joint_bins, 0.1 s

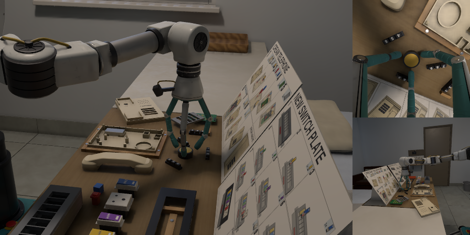R joints 86 27 -78 82 79 -96 -36, 703 -124 807, 0 -1 -100, 0 100 -1, 50, tips 0 -32 199, 27 15 200, -28 16 199. Torso joints 250. Camera 809 -1050 1295, -13 91 -40, 99 15 2

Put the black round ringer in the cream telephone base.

128 128 128 128 128 128 128 62 128 129 128 127 128 128 129 127 128 128
